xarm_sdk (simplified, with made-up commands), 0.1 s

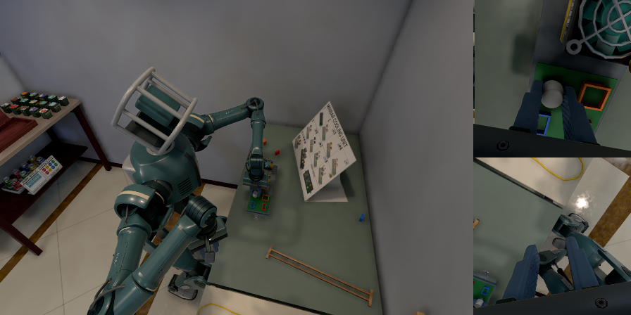R 302 -278 274, 0 0 -100, -74 -67 1, 31. L 363 140 55, 0 0 -100, 100 1 0, 23. Base. Camera 492 -600 1011, -20 69 -69, 97 26 -2
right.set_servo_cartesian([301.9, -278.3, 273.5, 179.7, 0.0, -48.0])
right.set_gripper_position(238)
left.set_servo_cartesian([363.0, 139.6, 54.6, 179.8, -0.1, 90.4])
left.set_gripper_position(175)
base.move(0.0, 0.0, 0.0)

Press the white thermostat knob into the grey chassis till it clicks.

left.set_servo_cartesian([363.0, 139.6, 53.3, 179.7, -0.1, 90.4])
left.set_gripper_position(5)
